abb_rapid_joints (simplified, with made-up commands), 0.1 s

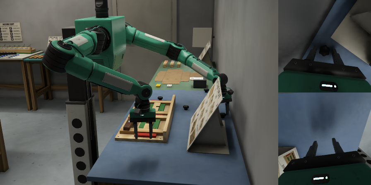R joints 71 92 -104 123 -109 62 -62, 355 -481 114, 0 -1 -100, -99 -13 0, 52. L joints 69 10 -95 48 81 -60 -27, 742 65 23, 11 -12 -99, -92 -38 -6, 52. Torso joints 798. Base. Camera 575 -1691 681, -18 94 -29, 98 18 -3
T_ROB_R: MoveAbsJ [70.8,91.9,-103.7,122.9,-109.4,62.4,-61.7], v10, fine, tool0;
T_ROB_R: g_MoveTo 51.9;
T_ROB_L: MoveAbsJ [68.8,10.4,-95.2,48.2,81.1,-60.2,-27.5], v10, fine, tool0;
T_ROB_L: g_MoveTo 52.2;
Set_torso [797.7];
Set_base [0.0,0.0,0.0];

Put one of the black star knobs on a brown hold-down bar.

T_ROB_L: MoveAbsJ [68.9,10.6,-95.2,48.6,80.8,-60.1,-27.2], v20, fine, tool0;
Set_base [0.0,-0.1,0.0];
